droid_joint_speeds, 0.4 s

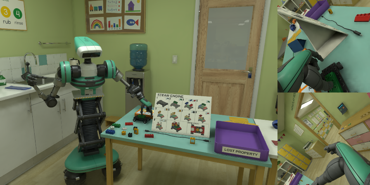R joints -3 19 75 135 99 -81 55, 326 -402 388, 56 82 -9, 82 -57 1, 96, tips 15 -12 123, 21 106 124, 4 106 125, -13 107 122, -28 104 102. L joints 19 45 -10 109 17 -87 56, 516 381 65, -2 0 -100, -78 -63 2, 47, tips 16 -6 125, 15 -92 125, 6 -43 74, -10 -40 66, -22 -39 59. Torso joints 217. Base. Camera 2024 -366 655, -89 40 -23, 41 91 1

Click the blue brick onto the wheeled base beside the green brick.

[0.00, 0.00, 0.00, 0.00, 0.00, 0.00, 0.00, 0.00, 0.000, 0.000, 0.000, 0.000, 0.000, 0.000, 0.000, 0.000, 0.000, 0.000, 0.000, 0.000, 0.000, 0.000, 0.000, 0.05, 0.01, 0.02, 0.04, 0.04, -0.08, -0.03, 0.47, -0.003, 0.012, -0.002, 0.000, 0.000, 0.000, 0.000, 0.000, 0.000, 0.000, 0.000, 0.000, 0.000, 0.000, 0.000, 0.000, 0.000, 0.000, 0.000]
